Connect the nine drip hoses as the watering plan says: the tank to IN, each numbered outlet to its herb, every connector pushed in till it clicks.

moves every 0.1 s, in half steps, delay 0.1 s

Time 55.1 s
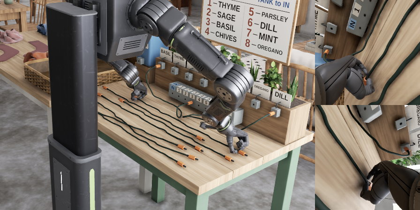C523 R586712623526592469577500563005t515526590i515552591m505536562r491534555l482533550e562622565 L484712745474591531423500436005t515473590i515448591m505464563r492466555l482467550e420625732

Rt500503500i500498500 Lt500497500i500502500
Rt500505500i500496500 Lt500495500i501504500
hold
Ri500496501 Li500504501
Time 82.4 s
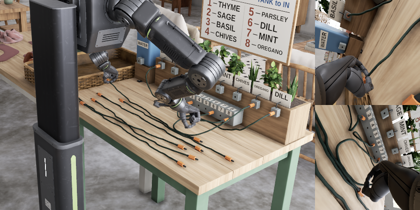C523 R542702651529591472570500572000t515534590i516545591m506536561r492533555l482533550e544621590 L448702769474591531423500436000t515468590i516454591m506462552r491464546l482465542e398604764

Rt501510495i502491494m500500499r500501499l500500499
Rt502511493i503489492m500500497r500500497l501500498
R504510493500498500500t501505497i501494497
R513528482500494500500t500502499i500497499m500500497r500500498l501500498
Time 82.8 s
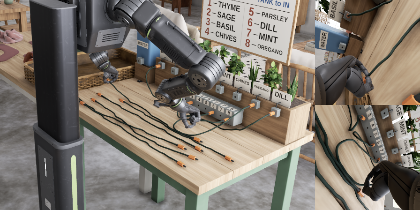C523 R543702651529591472570500572000t515535590i516544592m506536561r492534554l482533549e544621590 L448702769474591531423500436000t515469590i516454591m506462552r491464546l482465542e398604764

R515542479500492500500t500501499i500499499m500500497r500500498l500500498
R510544482r500500498l500500498
R504534493t500500499i500501499
R500522497t500491501i499510501m500500502r500500501l500500501
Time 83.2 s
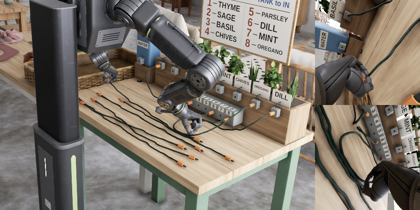C523 R545708648530591473567500574000t514534590i516544591m506536557r492533551l482533547e543622589 L448702769474591531423500436000t515469590i516454591m506462552r491464546l482465542e398604764

R498512499t499482502i498519501r500501503l500500503
Rt499479501i498520500
Rt498480501i498513499m500500504r500501503l500500502
R498502496t500483501r500500502
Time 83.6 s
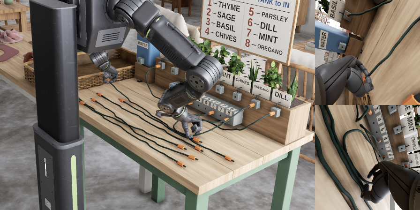C523 R545711648531591473567499574012t513524589i514561592m506536559r492534554l482533549e543623589 L448702769474591531423500436000t515469590i516454591m506462552r491464546l482465542e398604764

R498500496t501487501l500500501
R498500496t503489500i500501500
R498494496
R498486496t504496498
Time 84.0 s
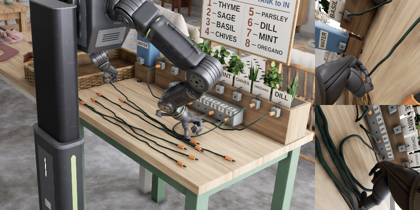C523 R545710648530591473567500574030t512509591i513566591m506536562r492534555l482533550e543623589 L448702769474591531423500436000t515469590i516454591m506462552r491464546l482465542e398604764

R498474496t503499498
R498464499t500504499
R498460499t499508499i501495500
R498462499t499513499i501489500e511478493
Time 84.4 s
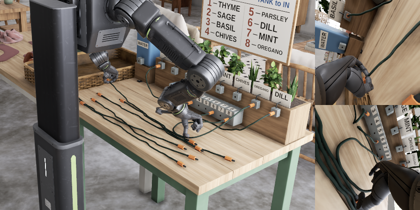C523 R545707648530591473567500574032t515507591i513567591m506536562r492534555l482533550e543621587 L448702769474591531423500436000t515469590i516454591m506462552r491464546l482465542e398604764

R500470497t500512500i501489501
Rt501510500i501495500
R500496500i501497500
R500508500i500499500
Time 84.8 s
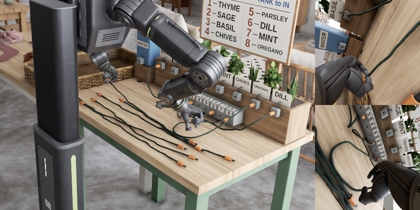C523 R545701648530591473567500574013t514521591i514556592m506536562r492534555l482533550e545618586 L448702769474591531423500436000t515469590i516454591m506462552r491464546l482465542e398604764

R498512499t499498499i501493498m500500499r500500499l500500499
R498516499t500497500i500499500m499500500r499500500l501500500
R498512499t500500499i500498499
Rt501509497i501494497m500500499r500500499l500500499
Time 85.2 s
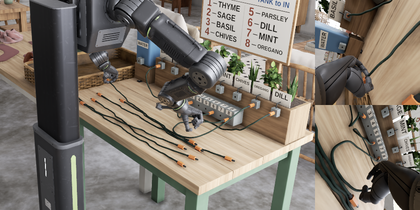C523 R545703648530591473567500574010t514522590i515552591m505536562r492534555l482533550e544619587 L448702769474591531423500436000t515469590i516454591m506462552r491464546l482465542e398604764

Rt500501500i499502500m500500501r501500500l500500501
Rt500500501i499504502l500500501
Ri499505502r500500501l500500501
hold
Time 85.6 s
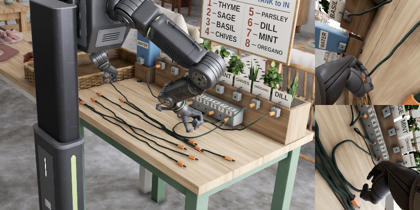C523 R545704648530591473567500574007t515525590i515553591m505536562r492534555l482533550e544619587 L448702769474591531423500436000t515469590i516454591m506462552r491464546l482465542e398604764

R492496491500502500500
R481490476500506500500
R473490467500510500500
R471500466500510500500
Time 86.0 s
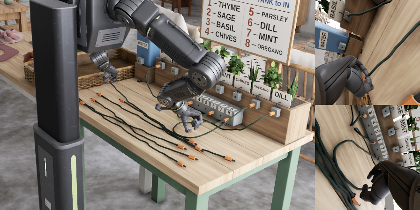C523 R544703647530591472568500573008t515524590i515554592m505536563r492534556l482533551e544619586 L448702769474591531423500436000t515469590i516454591m506462552r491464546l482465542e398604764

R481508473
R489508485
R497504495499502502500
hold
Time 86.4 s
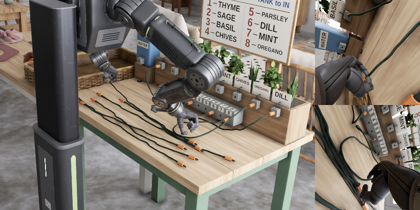C523 R540704642529591471571500570008t515524590i515554592m505536563r492534556l482533551e542620584 L448702769474591531423500436000t515469590i516454591m506462552r491464546l482465542e398604764

hold
hold
R498510496501502498500t500501500i500499500m500500499
R500522494t501505498i501495498m500500498r500500499l500500498
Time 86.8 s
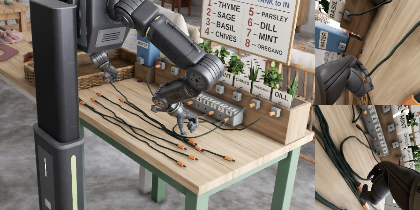C523 R540704642528591471572501570008t515524590i515554592m505536563r492534556l482533551e542620584 L448702769474591531423500436000t515469590i516454591m506462552r491464546l482465542e398604764

R500530494t500502500i500499500m500501500r499500500l500500499
R500530497501502498500t500505498i500496498m500500499r500500499l500500499
R502522501500506500500t500498500i500500501m500500501r500500501l500500501
R503514503500512500500t500502499i501496499m500500499r500500499l501500499
